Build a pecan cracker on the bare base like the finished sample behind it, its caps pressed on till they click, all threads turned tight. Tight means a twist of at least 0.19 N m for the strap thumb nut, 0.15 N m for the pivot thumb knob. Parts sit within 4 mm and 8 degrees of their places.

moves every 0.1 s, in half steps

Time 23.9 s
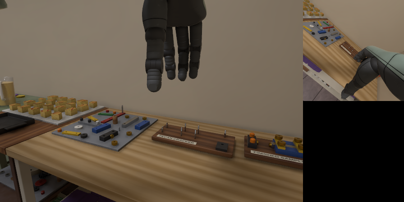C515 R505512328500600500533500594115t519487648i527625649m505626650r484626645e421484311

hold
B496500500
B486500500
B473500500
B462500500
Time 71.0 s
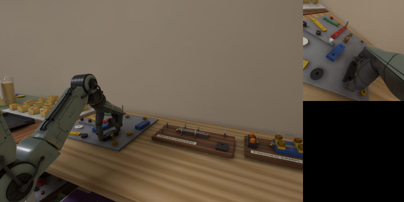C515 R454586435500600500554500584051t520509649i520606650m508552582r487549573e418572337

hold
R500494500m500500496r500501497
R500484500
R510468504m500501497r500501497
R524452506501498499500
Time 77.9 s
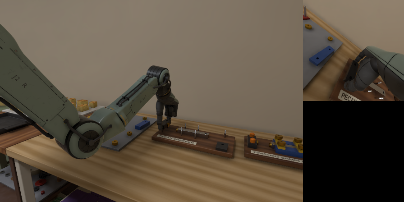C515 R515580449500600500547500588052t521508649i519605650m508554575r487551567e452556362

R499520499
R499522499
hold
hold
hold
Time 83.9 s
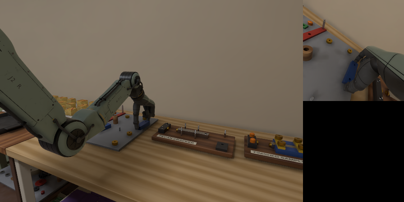C515 R489586467500600500551500586057t519504649i520608650m508552586r487548577e438558367

Ri501480500m500500496r500500497
Rm500500496r500500497
Rm500500496r500500497
Rm500500496r500501497
Rm500500496r500501497
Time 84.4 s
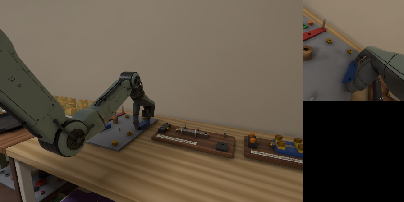C515 R489586467500600500551500586057t520504649i519608650m508552580r487549572e438558367

R501494499
R501482499m500501498r500501497
R507464496500506500500
R517450488500516500500
R533442476500528500500m500501499r500502499
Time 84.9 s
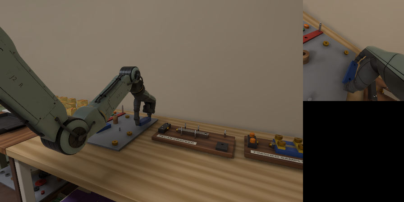C515 R491579466500600500556500583057t520504649i519608650m508553577r487550568e440557369

R551442463499542501500
R562452454499552501500
R568470451499558499500
R568488451499560499500
R568496451499560499500
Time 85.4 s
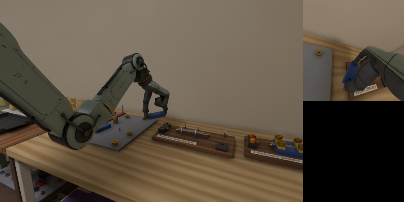C515 R507569453500600501588500547058t520504649i519608650m508554576r487552567e444554371

R570500451497560500500
R572500449497560500500
R572500449499560499500
R569500449499560499500
R568498451499558499500
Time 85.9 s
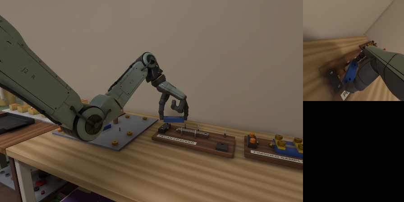C515 R524569441499600500600501497058t520504649i519608650m508554576r487552567e451549374

R566500452499556499500
R554500460499546499500
R537500472499534499500
R521504484500520500500
R510508493
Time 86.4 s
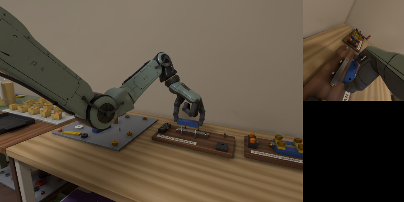C515 R539569430499600500589501455058t520504649i519608650m508554576r487552567e459542377

R501508499
R500508500499500499500
R499506501
R499502501
hold
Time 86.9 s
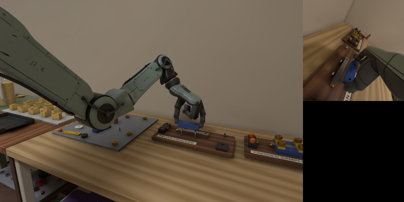C515 R539571430500600500589500454058t520504649i519608650m508554576r487552567e459543377

hold
R499502499
R499506499
R500510500
R500510500
R499508499
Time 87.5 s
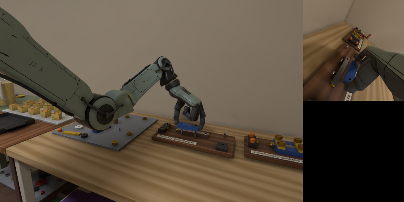C515 R539573430500600500589500454058t520504649i519608650m508554576r487552567e458543377

hold
R500502500
hold
hold
hold
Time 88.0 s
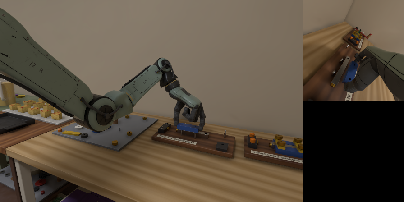C515 R539574430500600500589500454058t520504649i519608650m508554576r487552567e458543376

R500506500
R500516500
R500524500
R500526500
R500524500
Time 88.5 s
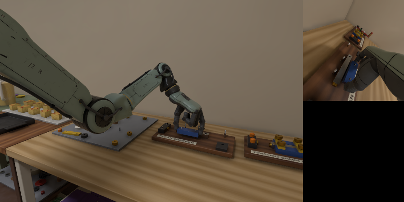C515 R539579430500600500589500454058t520504649i519608650m508554576r487552567e457544376

R500520500
R500516500
R500510500
R500504500
hold
hold
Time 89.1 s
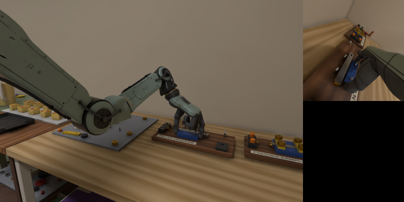C515 R539583430500600500589500454058t519504649i519608650m508554576r487552567e457545375

hold
hold
R499502501
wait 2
R500502500t501510500i501490500
Rt500499500i500499500
Ri500501500
hold
Rt500500501i500501500
Rt500499500
Rt500496500i500504500m500500501r500500501
Ri500504500m500499506r500498505
Rt500497500m500498509r500499506
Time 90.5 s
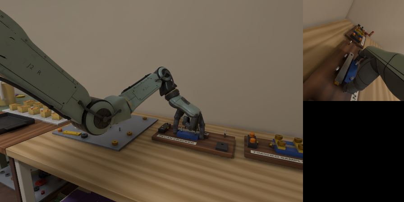C515 R539583430500600500589500454066t519499649i519614650m508554578r487551569e457545375

Rm500498509r500499506
Ri501500500m500500507r500499506
Rr500498505
Rm500501502r500498504
Rm500500501
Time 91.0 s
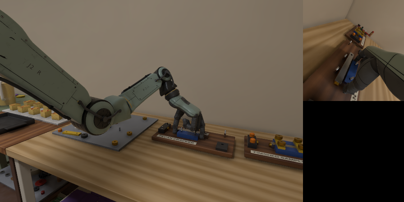C515 R539583430500600500589500454066t519498649i520614650m508553589r487548579e457545375

hold
R500494500r500500501
R500486500
R501474501
R503462503
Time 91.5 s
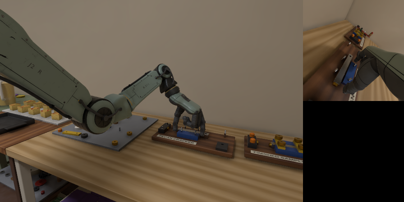C515 R539579430500600500589500455066t519498649i520614650m508552589r487548580e457545375

R509458511
R519462526
R530474539
R536488547
R531500540
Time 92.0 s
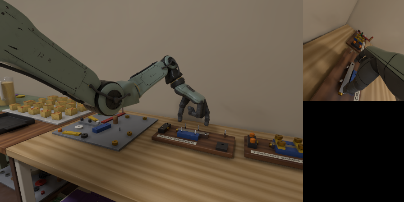C515 R546572439500600499589500454066t519498649i520614650m508552589r487548580e463534383

R521508528
R509518514
R502530504
R501536501
R500538500
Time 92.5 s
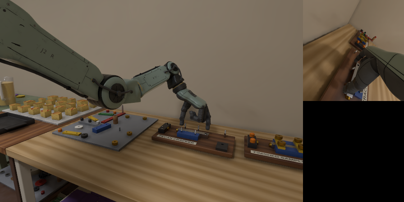C515 R548579442500600500589500455066t519498649i520614650m508552589r487548580e465530385

R500532500
R500524500
R498514496
R494506489
R492500485
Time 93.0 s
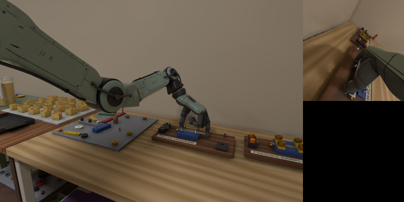C515 R547584440500600500589500454066t520498649i520614650m508552589r487548580e464532384

R492498485
R494500489i500501500
Rt499499499
R500500500i499501500
R502500504
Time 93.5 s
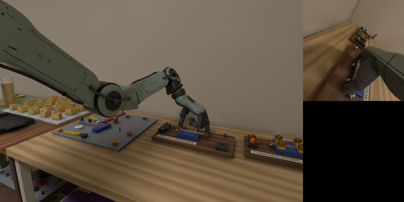C515 R547584439500600500589500454067t520498648i520615650m508552589r487548580e463535382

R503498506
hold
Ri500499500
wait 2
R500486500
R500470500
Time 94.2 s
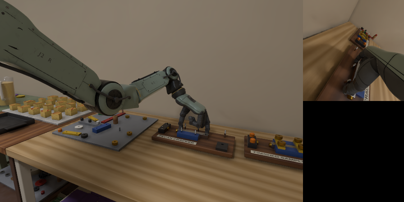C515 R547583439500600500589500454067t519497648i519614650m508552589r487548580e464534383

R500458500
R500458500
R500466500
R500478500
R500488500
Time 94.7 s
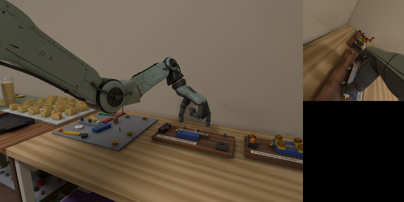C515 R547573439500600500589500455067t519497648i519614650m508552589r487548580e464532384

hold
hold
hold
R493498502500498500500t500499500i500502500
R485494502500494500500
R463494504500486500500
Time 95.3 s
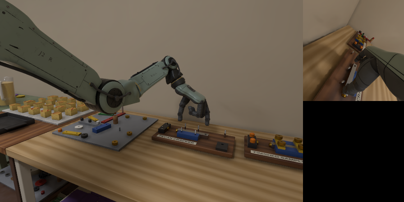C515 R545572439500600500590500456069t519496648i519616650m508552589r487548580e463534384

R441496508500478500500
R421500511500470500500
R409500516500466500500
R404500515499464501500
R404500515499462501500
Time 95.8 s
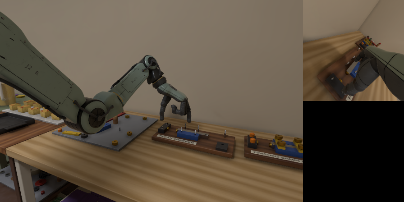C515 R524571443501600500599499483069t519496648i519616650m508552589r487548580e450548377

R404502515500462503500
R404502515500464503500
R404500515500464500500
R404500515500464500500
R406502516499464501500
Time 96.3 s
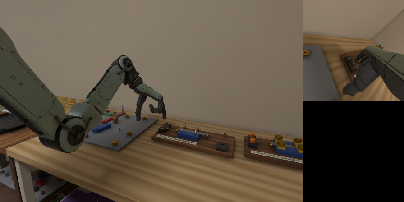C515 R497571447501600500598499519069t519496648i519616650m508552589r487548580e436557370

R406502516500462503500
R406500516500462503500
R406500513499464501500
R404500515499464501500
R404500515500464503500
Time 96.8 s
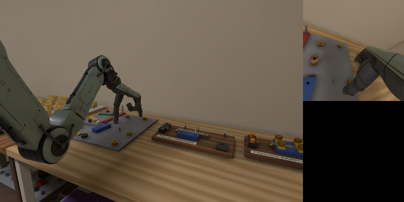C515 R471571452501600500585499552069t519496648i519616650m508552589r487548580e426562364

R404502515500464503500
R406502516501464501500
R410504514501464501500
R417506513499466501500
R437516509499476501500
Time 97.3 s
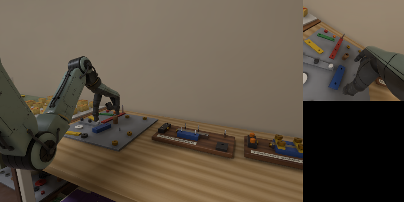C515 R446572456501600500563500578069t519496648i519616650m508552589r487548580e419565360

R459528506500484503500
R480532504
R496532502
R500526500
R500518500
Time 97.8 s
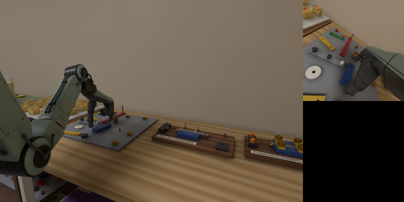C515 R440580457500600499557501582069t519496648i519616650m508552589r487548580e417567356

R500508500
hold
hold
R500506500
R500514500
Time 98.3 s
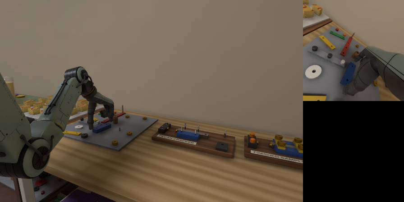C515 R440582457500600500558500582069t519496648i519616650m508552589r487548580e417567355

R500518500
R500518500
R500516500
R500510500
hold
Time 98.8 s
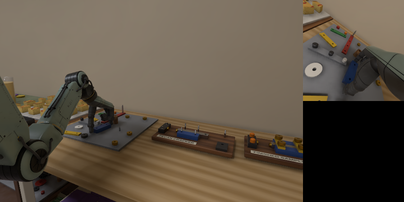C515 R440586457500600500558500582069t519496648i519616650m508552589r487548580e417568353

hold
R500500500
hold
Rt500504500i500498500
Rt500507500i500495500
Rt500507500i500495500
Rt500507500i500495500
Rt500507500i500495500
Rt500503500i500499500
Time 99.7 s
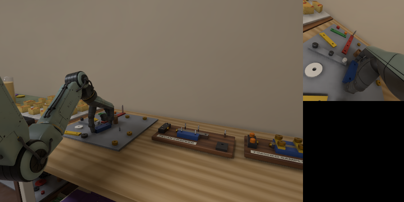C515 R440586457500600500558500582058t519505648i519611650m508552589r487548580e417568353

Rt501509501i501491501m500500499r500500498
Rt501516501i501483501m500500496r500500496
Rt501521500i502479501
Rm500500496r500500496
Rt500521499i501479500m500500496r500500497
Rt501521499m500500496r500500497
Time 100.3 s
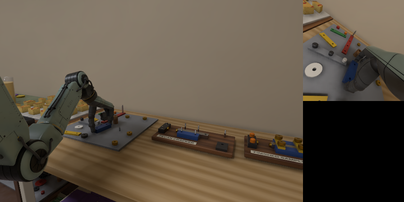C515 R440586457500600500558500582056t519506649i520609650m508553583r487548574e417568353

Rm500500496r500501497
R500498500
R501488501m500500496r500501497
R506474500
R521454498500508500500m500501497r500501497
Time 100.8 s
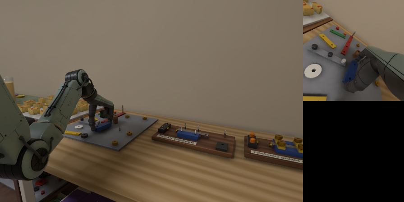C515 R440584457500600500557500582056t520506649i519609650m508553578r487550570e417567354

R541440494500516500500
R568438492500526500500
R590448488499534499500r500502499
R601466488499540499500
R606482486500542500500
